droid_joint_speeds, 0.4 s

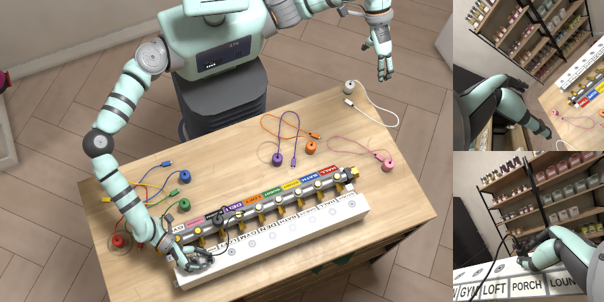R joints 76 69 -91 71 -120 -29 -60, 673 -281 127, 31 90 -31, 95 -27 18, 4, tips 15 27 104, 13 50 105, 6 38 53. L joints 136 82 -75 87 145 -125 81, 441 288 490, 0 0 -100, -100 0 0, 81, tips 13 10 103, 18 -89 104, 3 -90 105. Torso joints 255. Base. Camera 970 -275 1572, -38 11 -92, 37 93 -4

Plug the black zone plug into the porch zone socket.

[0.44, 0.11, -0.39, 0.25, -0.37, 0.61, -0.13, 1.00, -0.003, -0.014, 0.005, -0.002, 0.010, 0.007, 0.000, 0.000, 0.000, 0.00, 0.00, 0.00, 0.00, 0.00, 0.00, 0.00, 0.00, 0.000, 0.000, 0.000, 0.000, 0.000, 0.000, 0.000, 0.000, 0.000, 0.000, 0.000, 0.000, 0.000]
